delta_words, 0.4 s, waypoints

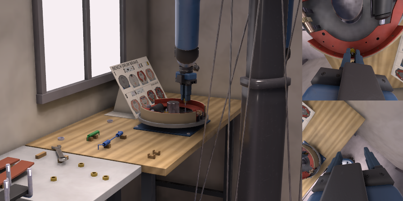R 522 320 2415, -18 91 39, 91 0 42, 69. L 163 525 2284, 0 100 -1, -66 0 75, 16. Base. Camera 1412, 0 23 97, 100 0 0

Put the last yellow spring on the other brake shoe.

R near 1 L down 11 tipaway 0 close 16 B500501500
